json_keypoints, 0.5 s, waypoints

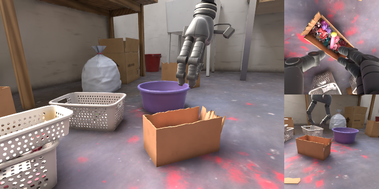R 879 -198 223, 23 5 -97, 70 68 20, 32, tips 0 -28 177, 15 26 178, -15 27 178. Camera 1135 235 309, -23 -94 -26, -97 25 -3
{"arm": {"points": [851.9, -204.1, 339.8, 860.8, -215.6, 217.9, 897.1, -180.3, 228.2], "thumb": [0.0, -28.0, 176.6], "index": [15.2, 25.8, 177.8], "middle": [-15.2, 26.6, 178.2]}}

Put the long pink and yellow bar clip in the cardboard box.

{"arm": {"points": [842.0, -205.8, 377.1, 849.6, -217.8, 255.1, 886.4, -182.1, 265.1], "thumb": [0.0, -28.0, 176.5], "index": [15.2, 26.0, 177.8], "middle": [-15.2, 26.3, 178.1]}}
